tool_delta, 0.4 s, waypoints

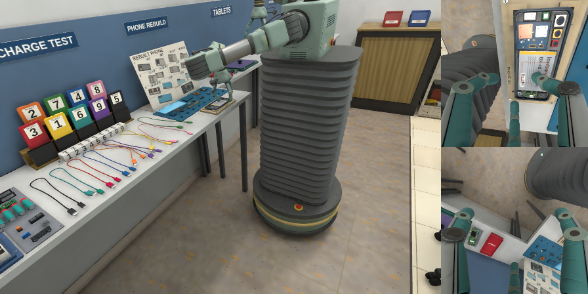R 216 229 1582, 0 100 0, -54 0 -84, 142, tips 0 -82 147, 71 41 147, -71 41 147. L -6 467 1213, 13 99 -1, -99 13 6, 64, tips 0 42 148, 33 -19 146, -34 -19 146. Base. Camera 1310, -4 54 84, 100 8 0

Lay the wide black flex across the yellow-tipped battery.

R500499500500500500500 L500499491499500500517t500510499i511493500m489493500 B500500500
